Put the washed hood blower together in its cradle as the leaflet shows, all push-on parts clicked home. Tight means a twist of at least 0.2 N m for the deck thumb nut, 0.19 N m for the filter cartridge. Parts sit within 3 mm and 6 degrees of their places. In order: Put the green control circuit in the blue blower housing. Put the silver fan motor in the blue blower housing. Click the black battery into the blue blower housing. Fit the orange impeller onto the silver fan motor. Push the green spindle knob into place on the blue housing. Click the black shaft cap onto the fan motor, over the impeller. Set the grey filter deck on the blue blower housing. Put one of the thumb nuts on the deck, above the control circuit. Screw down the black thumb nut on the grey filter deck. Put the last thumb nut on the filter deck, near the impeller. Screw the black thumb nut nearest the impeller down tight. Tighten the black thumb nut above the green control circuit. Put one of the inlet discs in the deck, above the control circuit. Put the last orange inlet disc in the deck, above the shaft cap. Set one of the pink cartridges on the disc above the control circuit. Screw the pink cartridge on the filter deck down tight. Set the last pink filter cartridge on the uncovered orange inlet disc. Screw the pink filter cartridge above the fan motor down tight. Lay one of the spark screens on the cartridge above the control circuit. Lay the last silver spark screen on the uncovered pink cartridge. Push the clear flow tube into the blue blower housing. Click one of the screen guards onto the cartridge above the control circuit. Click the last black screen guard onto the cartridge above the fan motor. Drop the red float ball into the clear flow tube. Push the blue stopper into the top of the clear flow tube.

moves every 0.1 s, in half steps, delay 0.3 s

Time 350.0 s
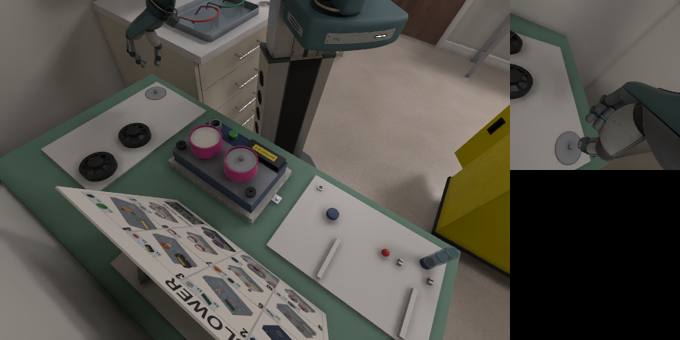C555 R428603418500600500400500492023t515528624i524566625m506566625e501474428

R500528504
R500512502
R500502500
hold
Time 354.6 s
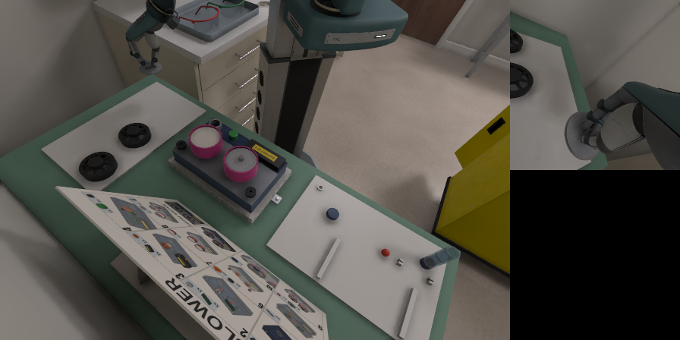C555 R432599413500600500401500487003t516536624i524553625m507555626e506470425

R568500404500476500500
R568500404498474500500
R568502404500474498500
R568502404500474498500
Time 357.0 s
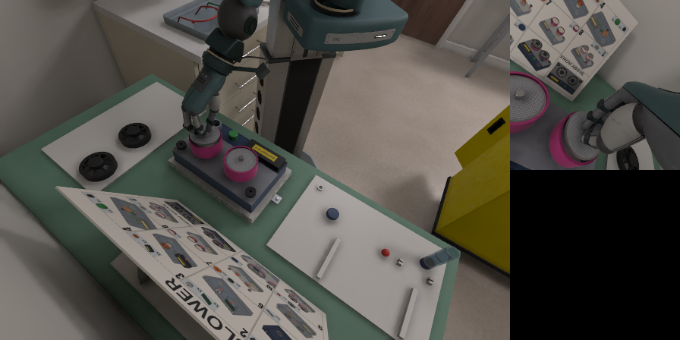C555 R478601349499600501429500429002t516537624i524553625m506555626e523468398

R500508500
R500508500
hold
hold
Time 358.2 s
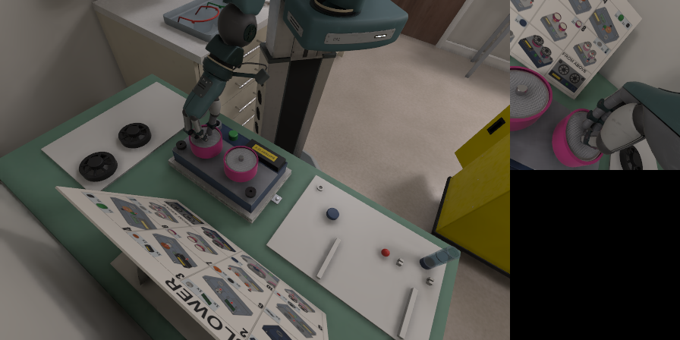C555 R478604349499600501429500429004t516536624i525554625m506556625e521470396

Ri499505500m500503500
hold
Rt500501500
hold
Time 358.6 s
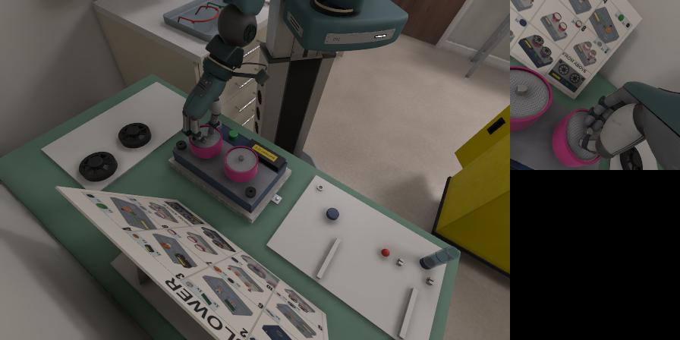C555 R478604349499600501429500429018t516530624i525562625m506563625e521470396

hold
R502484500t500491500i500509500m500509500
R506468496500498500500
R531466485500492500500
R559474470500484500500
R580488459500478500500
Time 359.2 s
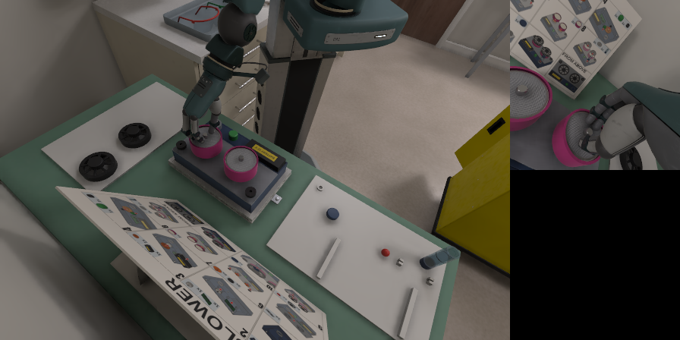C555 R479601349499600501429500429026t515526625i524567625m506567625e524468397

R592496453500476500500
R598500452500474498500
R600500450500474498500
R602502448500472498500
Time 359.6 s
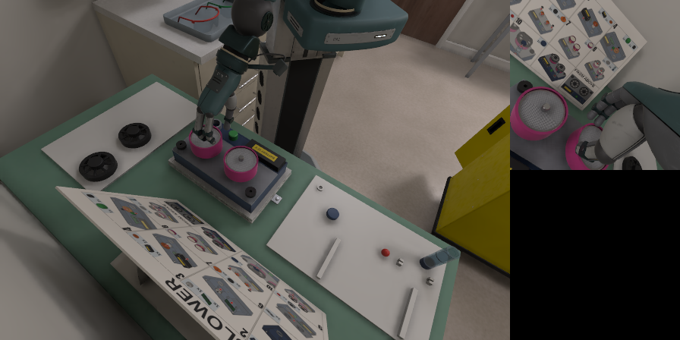C555 R492597343498600501439500421037t515521624i524573625m506573625e532465396

R602502448500472498500
R602500450500472498500
R602500450498474498500
R604500450498474498500
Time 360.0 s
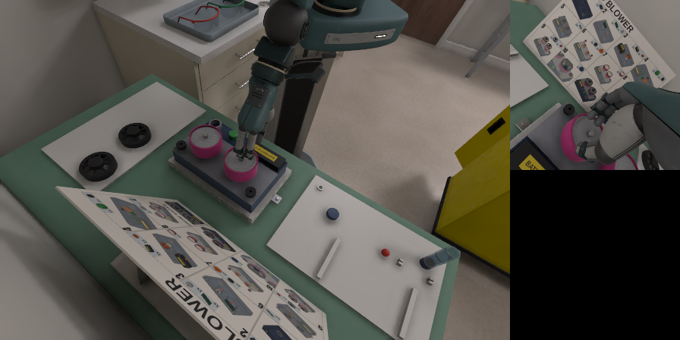C555 R509597334499600501454500411037t515521624i524573625m506573625e538464393

R604500448500474498500
R604500448500474498500
R604500450498474500500
R604502450498476500500
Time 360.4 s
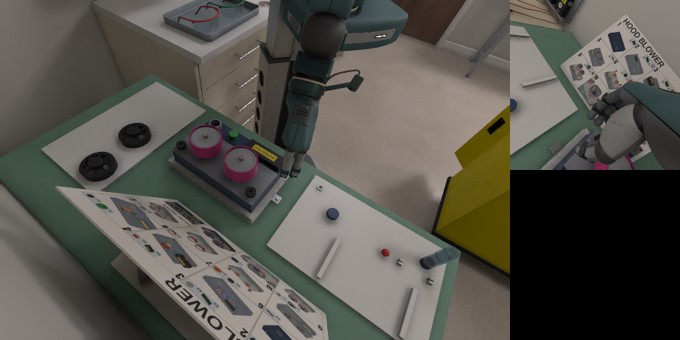C555 R532597322499600500474500403037t515521624i524573625m506573625e548465387

R604502450500476498500
R604500450500478498500
R602500452500478498500
R602500452500480498500
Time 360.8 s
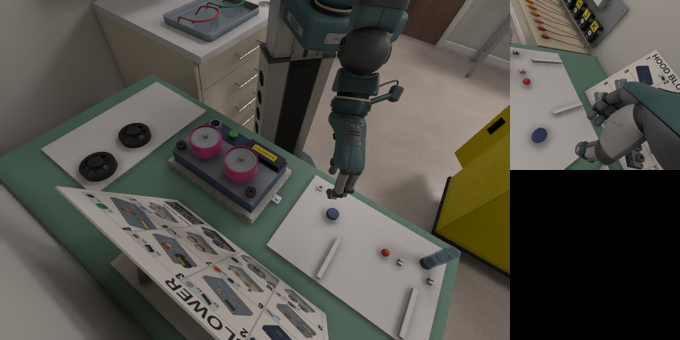C555 R553597312499600500493500400037t515521624i524573625m506573625e557468382

R602500452500480498500
R602500452498482498500
R602500452498482498500
R600500454500482500500
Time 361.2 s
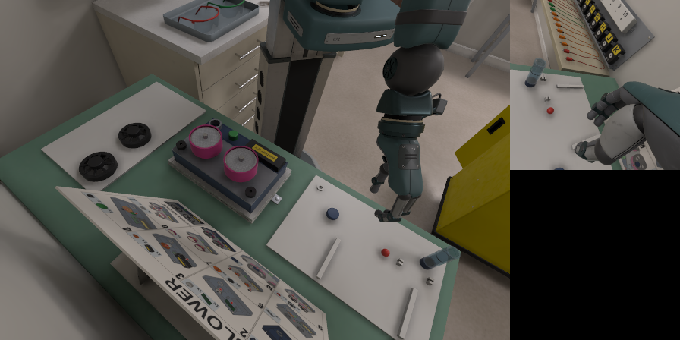C555 R574597301499600501509501400037t515521624i524573625m506573625e565472377

R596500456500484500500
R586504461498488498500
R571508467498490498500
R545518480
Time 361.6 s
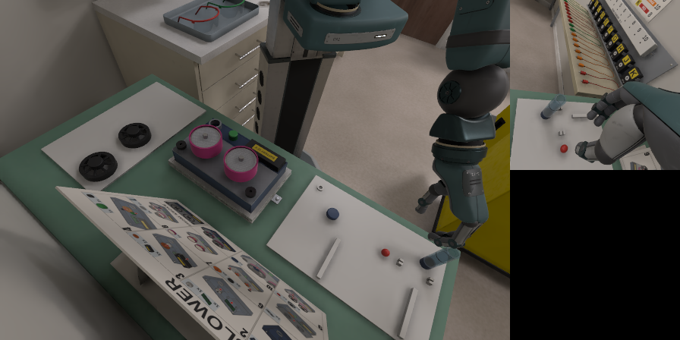C555 R592597292499600501521501402037t515521624i524573625m506573625e572476374

R522524491
R508516496
R504506500
R502502502500498500500
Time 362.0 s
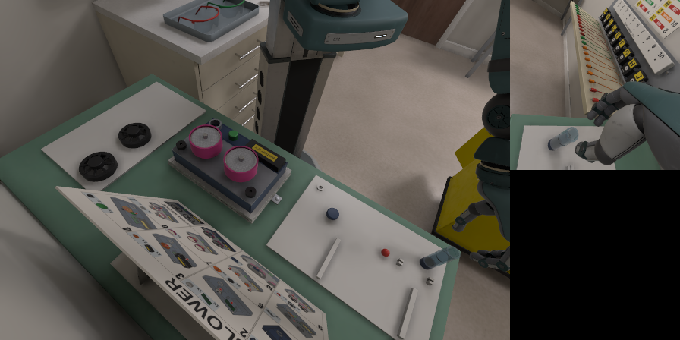C555 R607600285500600501528501404037t515521624i524573625m506573625e579484369

hold
R500500500500500500500
R498502500
R498516500
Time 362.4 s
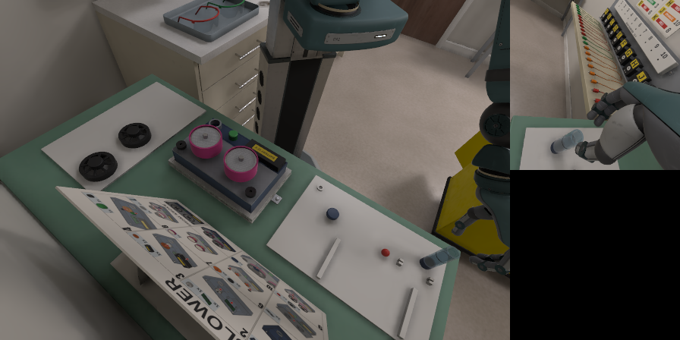C555 R608601284500600500529500404037t515521624i524573625m506573625e579484368

R498534498
R500546496498500500500
R500550498
R500544500
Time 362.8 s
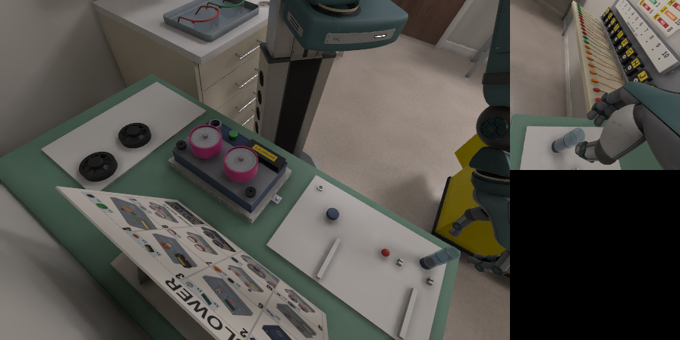C555 R608604284500600500529500404037t515521624i524573625m506573625e579485368

R500536500
R500528500
R500520502
R500510502
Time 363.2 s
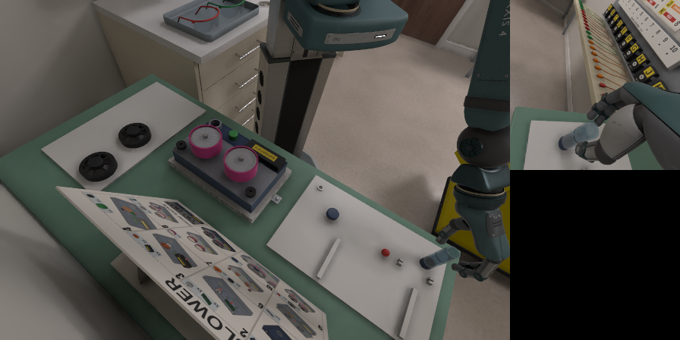C555 R608614284500600500529500404037t515521624i524573625m506573625e581491363

R500502500
hold
hold
Rt500506500i500495500m500495500
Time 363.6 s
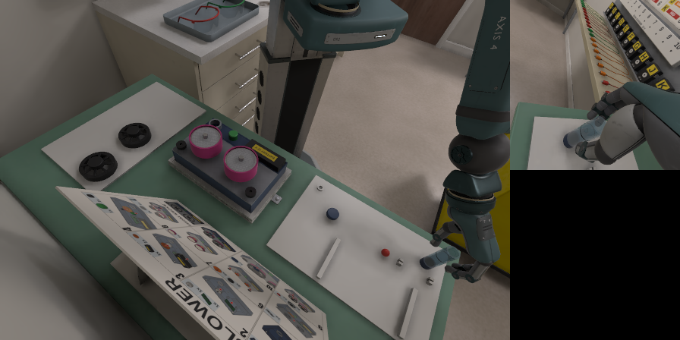C555 R608617284500600500529500404037t515521624i524573625m506573625e581494362

hold
Rt500506500m500495500
Rt500505500i500495500m500494500
Rt500504500i500495500m500495500
Rt499504500m500494500
Rt499500500i500495500m500497500
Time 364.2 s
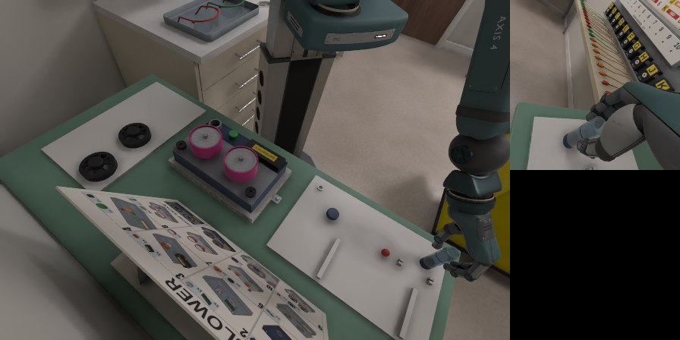C555 R608617284500600499529500404026t516526624i524568625m506568626e581494362

Rt500503499i500499500m500498499
Rt501509497i500497499m500496498
Rt502516495i499496498m500494497
Ri499494498
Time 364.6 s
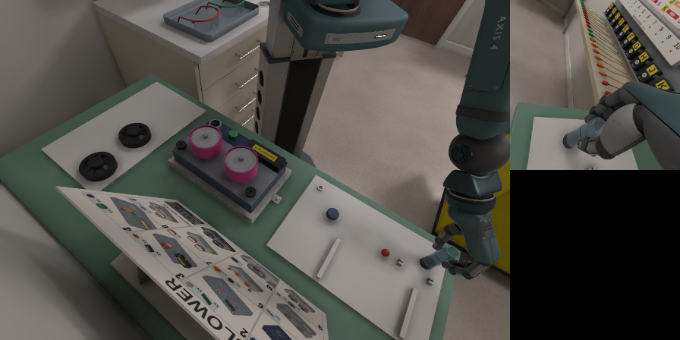C555 R608617284500600499529499404021t515527625i524563626m506563626e581494362

Rt501514496i499493498m499493497
hold
hold
R500482500m500493497
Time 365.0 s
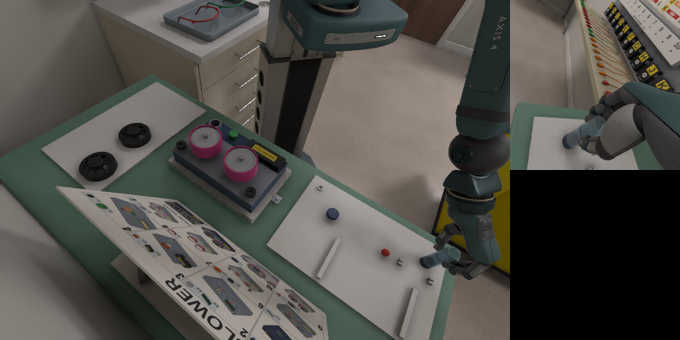C555 R608617284500600499529500404018t516530624i524564625m507563625e581495362

R498462502
R492440506500502500500
R481426513
R463422527500506500500
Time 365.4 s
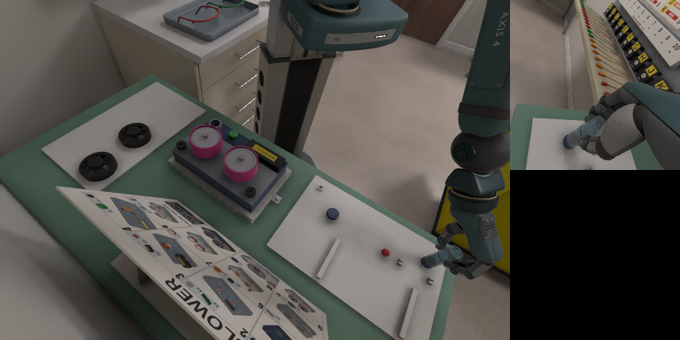C555 R608615284500600499529499404018t516530624i524564625m506563625e581494362

R440434540502510500500
R424456551502512500500
R416480559502514500500
R412494561502514500500
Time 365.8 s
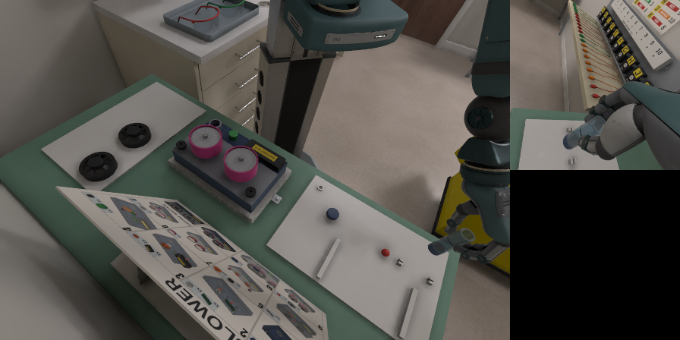C555 R602600288500600499525499403018t516530624i524563625m506563625e577482369

R408500561502516502500
R408500561500518500500
R408500561500518500500
R406502563502520502500
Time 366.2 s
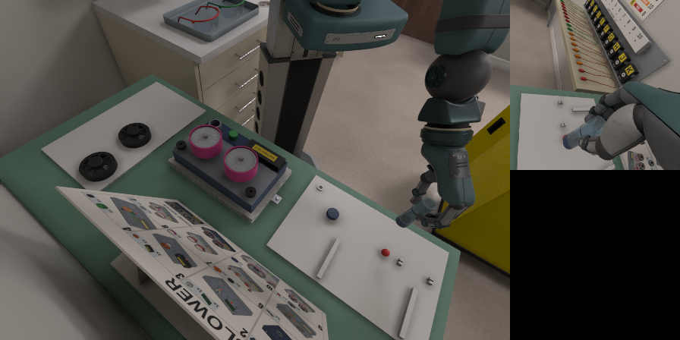C555 R582595303500600500514500401018t516530624i524563625m506563625e567470380

R406502563502520502500
R406500561502522502500
R406500561500524500500
R406500563500524500500
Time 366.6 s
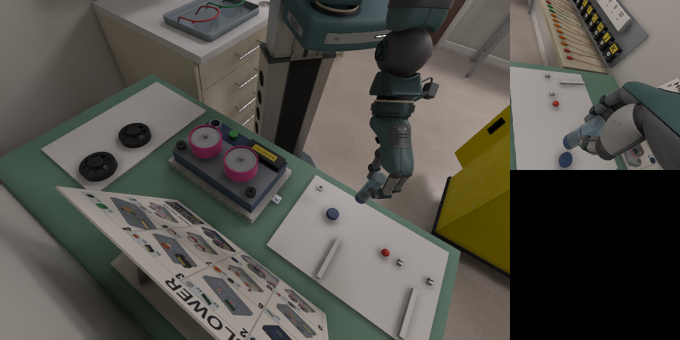C555 R563595316500600499499499400018t516530624i524563625m506563625e560465386

R406500563502526502500
R404500560502526502500
R404502560502528502500
R404502562500530502500
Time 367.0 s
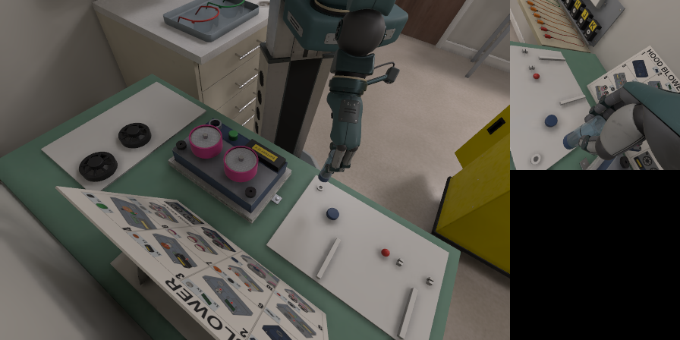C555 R544595329500600499481499402018t516530624i524563625m506563625e552462392

R402500562500532502500
R400500556502532500500
R398500552502532500500
R396500556502532502500
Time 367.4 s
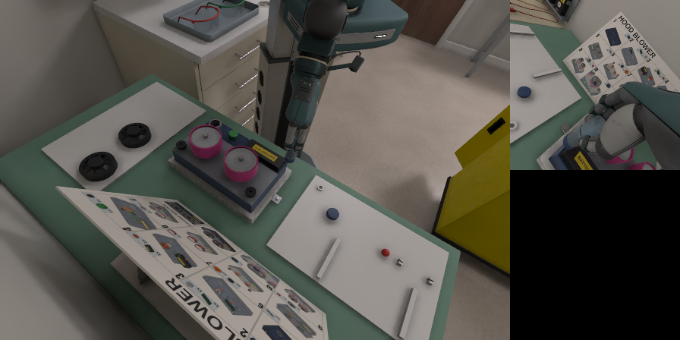C555 R525595342500600499460499408018t516530624i524563625m506563625e545460398

R398500562502532502500
R403500566500532502500
R409500571500532502500
R417500571502530502500
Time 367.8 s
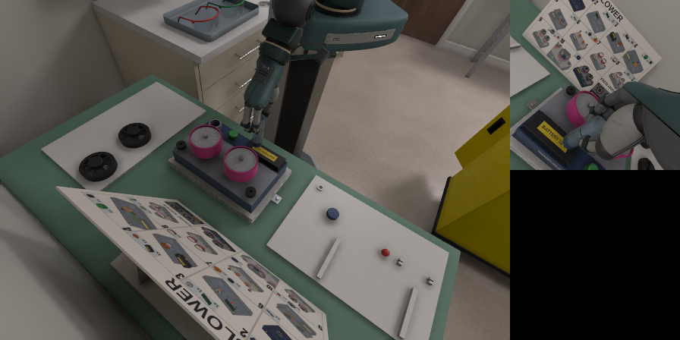C555 R505595354500600500440500420018t516530624i524563625m506563625e537460403

R425500567502526502500
R434500556502522502500
R444502542502518500500
R463510527502512500500
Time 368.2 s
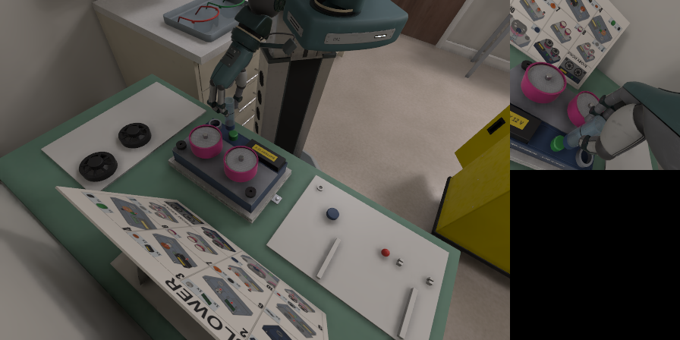C555 R490595366500600500425500434018t516530624i524563625m506563625e532460407

R481518513
R492514506
R496504504500500502500
hold
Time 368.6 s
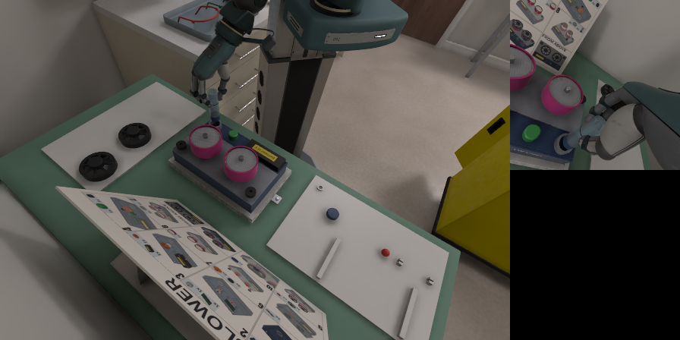C555 R481597373500600501418501442018t516530624i524563625m506563625e526462409

hold
R502500500
R504502498496502502500t500513497i498492498
R506502498492504502500
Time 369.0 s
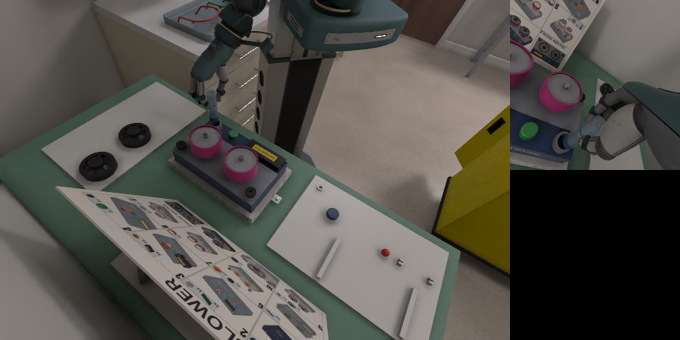C555 R480598373500600500418500442018t516530624i524563625m506563625e525462409

R506502498494504502500
R502504500
R500508500
R500510500
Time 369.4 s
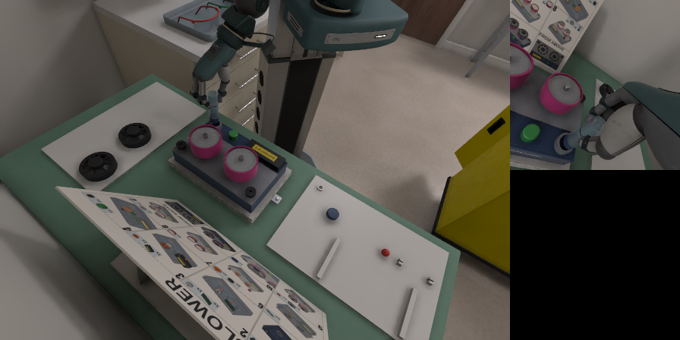C555 R481598373498600497417497444018t515530624i523563625m506563625e525462409

R500510500
R500510500
R500508500
R500508500
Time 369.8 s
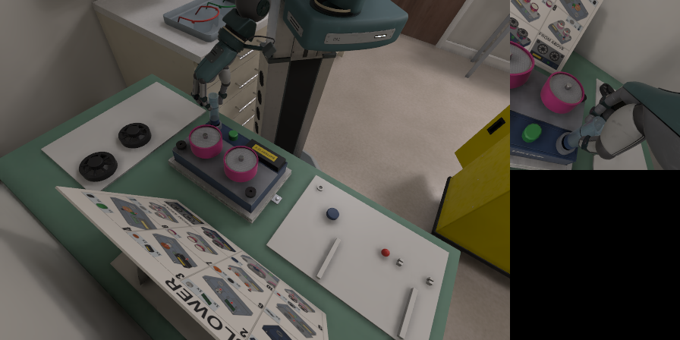C555 R481600373498600497417497445018t515530624i523563625m506563625e524463408

R500510500
R500510500
hold
hold
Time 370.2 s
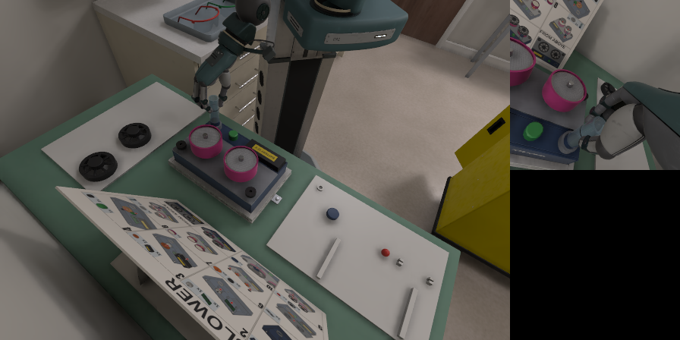C555 R481602373498600497417497444018t515530624i523563625m506563625e521465406

hold
Rt502523492i499488496m500490496
Rt503534485i498483493m499484493
R500502500t504535484i497482493
R500506500t504535484i497481493m499483493
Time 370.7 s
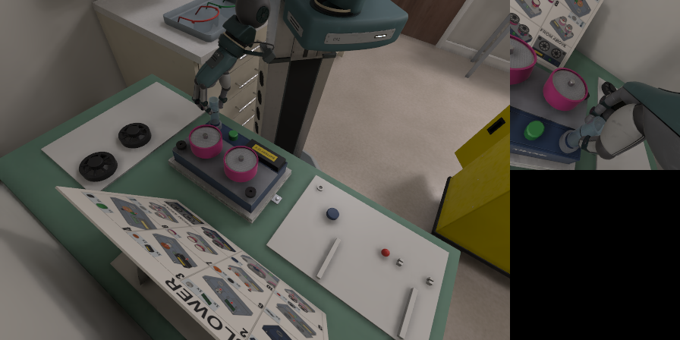C555 R481603373498600497417497444018t515530624i523563625m506563625e521466405

R500510500m500483492
R500512500i497481492
R500512500
R500516500
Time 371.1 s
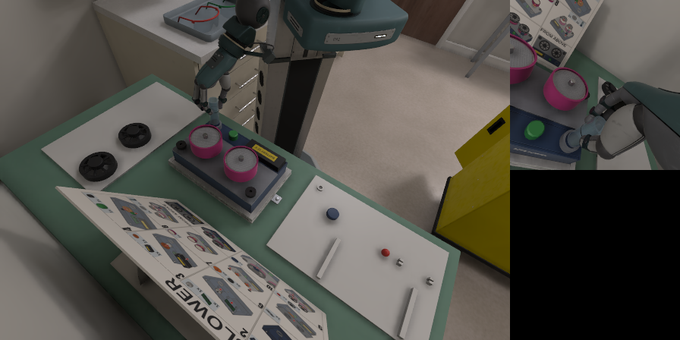C555 R481604373498600497417497444016t515531624i524563625m505562625e520466405

R500518500
Rt504535484i497483494m499482492
R502512502
R500508502
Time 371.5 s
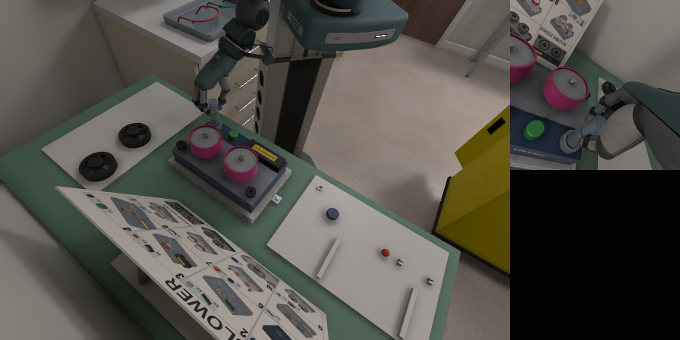C555 R481605373498600496417496444016t515531624i524562625m506562625e519467404

R500504502
R500500502
R500500502
hold
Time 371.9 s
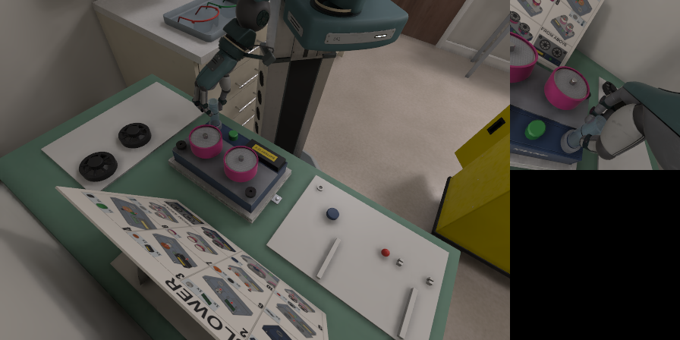C555 R481604373498600497417496444016t515531624i523563625m505562625e519467404

hold
Rt502520493i499490497m501490496
Rt500502500i500499500m500499500
Rt500498500i500502500m500502500
Rt500496500i499504500m499504500
Rt500492500i499508500m500508500
Rt500491500i500509500m501509500
